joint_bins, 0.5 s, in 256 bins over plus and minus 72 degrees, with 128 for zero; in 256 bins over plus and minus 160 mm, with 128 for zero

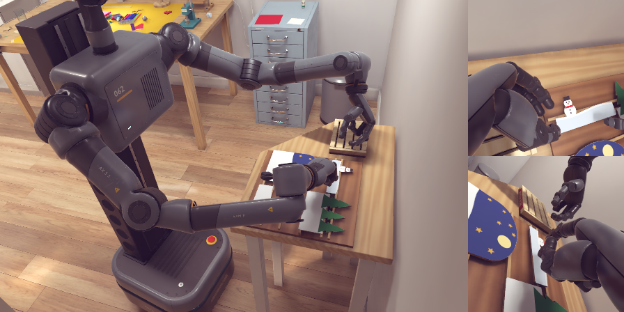R joints 48 17 -33 58 -97 54 114, 635 91 49, 18 28 -94, 16 94 31, 0, tips 35 77 94, 30 110 121, 6 40 65, -13 37 59. L joints 38 38 -5 75 68 -91 44, 649 271 85, -32 -71 -63, -84 -11 54, 22, tips 17 -27 124, 25 -66 124, 6 -66 125, -13 -40 67. Torso joints 573. Base. Camera 836 -617 805, -43 62 -65, 87 48 -11

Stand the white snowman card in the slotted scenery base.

125 124 128 120 130 124 118 0 128 128 128 128 128 128 128 128 128 128 128 128 128 128 128 128 128 128 128 60 128 128 128 128 128 128 128 128 128 128 128 128 128 128 128 128
